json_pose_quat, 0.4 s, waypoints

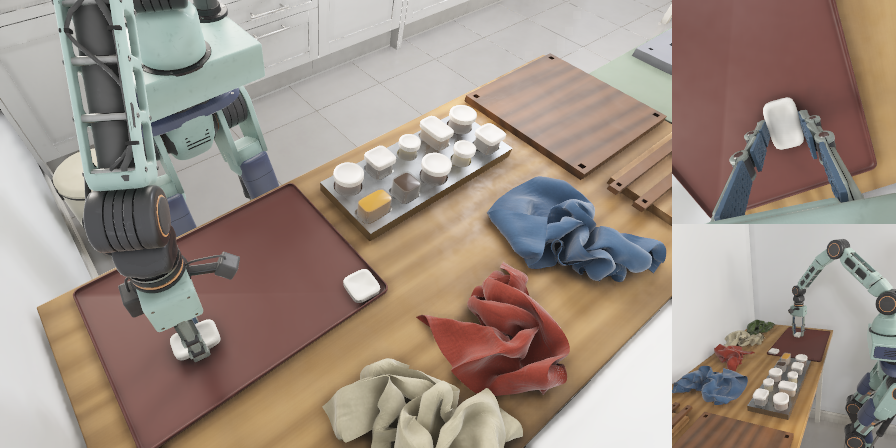R 515 -241 31, 0 0 -100, 99 -17 0, 44. Base. Camera 868 -256 669, -48 40 -78, 62 79 2
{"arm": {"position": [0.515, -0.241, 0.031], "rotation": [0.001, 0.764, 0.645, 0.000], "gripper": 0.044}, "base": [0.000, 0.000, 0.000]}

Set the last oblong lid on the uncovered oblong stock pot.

{"arm": {"position": [0.514, -0.199, 0.090], "rotation": [0.001, 0.760, 0.650, 0.000], "gripper": 0.035}}
